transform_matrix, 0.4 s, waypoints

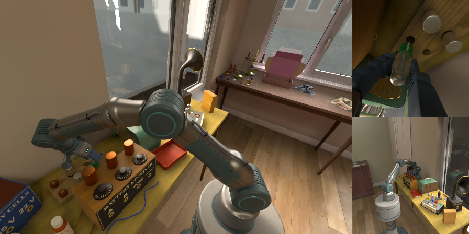R 692 27 1067, 3 -44 -90, 100 8 -1, 35. Base. Camera 227 395 1645, 19 -81 -56, -95 -29 9
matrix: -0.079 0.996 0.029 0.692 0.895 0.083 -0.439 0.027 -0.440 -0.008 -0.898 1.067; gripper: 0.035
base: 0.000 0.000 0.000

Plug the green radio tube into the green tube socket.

matrix: -0.378 0.926 0.030 0.625 0.883 0.370 -0.290 -0.070 -0.279 -0.083 -0.957 1.174; gripper: 0.000
